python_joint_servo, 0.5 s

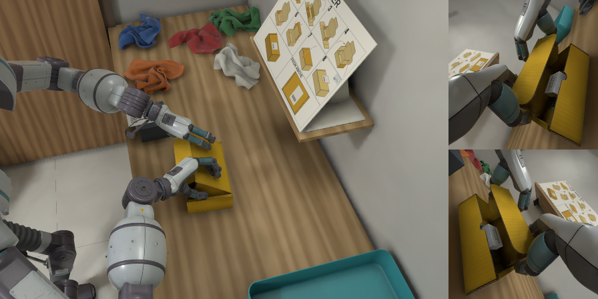R joints 79 51 -79 133 -7 -61 48, 651 -54 116, 64 -6 -76, 61 64 46, 52, tips 22 21 153, 29 95 155, 6 94 154. L joints 46 49 -37 129 20 -41 6, 669 115 115, 64 -6 -76, -48 74 -47, 52, tips 22 -22 153, 30 -95 154, 6 -95 154. Torso joints 442. Base. Camera 501 -813 1239, 16 61 -78, 96 -26 0
right.servo_j([1.381, 0.883, -1.384, 2.319, -0.120, -1.072, 0.844])
right.gripper.move(0.052)
right.move_thumb(0.022, 0.021, 0.153)
right.move_index(0.029, 0.095, 0.155)
right.move_middle(0.006, 0.094, 0.154)
left.servo_j([0.807, 0.860, -0.637, 2.257, 0.344, -0.719, 0.103])
left.gripper.move(0.052)
left.move_thumb(0.022, -0.022, 0.153)
left.move_index(0.030, -0.095, 0.154)
left.move_middle(0.006, -0.095, 0.154)
torso.move(0.442)
base.move(0.000, 0.000, 0.000)

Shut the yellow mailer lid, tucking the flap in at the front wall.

right.servo_j([1.459, 0.987, -1.361, 2.377, 0.081, -1.028, 0.790])
right.gripper.move(0.049)
right.move_thumb(0.022, 0.023, 0.153)
right.move_index(0.030, 0.092, 0.154)
right.move_middle(0.006, 0.095, 0.154)
left.servo_j([0.996, 0.974, -0.706, 2.185, 0.741, -0.722, -0.089])
left.gripper.move(0.050)
left.move_thumb(0.022, -0.023, 0.153)
left.move_index(0.031, -0.092, 0.154)
torso.move(0.441)
